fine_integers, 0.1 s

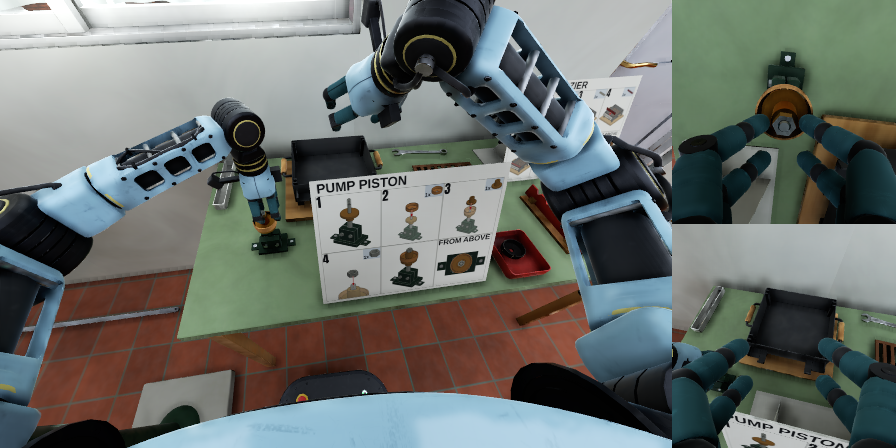R 522 -82 1170, 69 19 -70, 26 -97 0, 57, tips 19 -37 131, 19 37 131, -19 37 131, -19 -37 131. L 504 115 944, 0 0 -100, 99 13 0, 24, tips 18 20 131, 19 -20 131, -19 -20 131, -19 20 131. Base. Camera 126 -8 1378, 60 -6 -80, -10 -99 0
52185,-8178,116974,-27753,-3646,-11756,5714,1858,-3677,13091,1857,3657,13097,-1857,3699,13086,-1857,-3691,13110,50417,11479,94428,-20646,-23647,42,2380,1845,2015,13148,1857,-1985,13100,-1857,-1964,13119,-1857,1982,13119,0,0,0

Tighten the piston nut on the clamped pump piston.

52178,-8164,116972,-27749,-3647,-11756,5761,1858,-3677,13075,1857,3670,13092,-1857,3733,13088,-1857,-3744,13142,51474,11977,94478,-12202,-28923,58,2388,1845,2009,13151,1857,-2004,13108,-1857,-1967,13130,-1857,1949,13135,12,19,-4
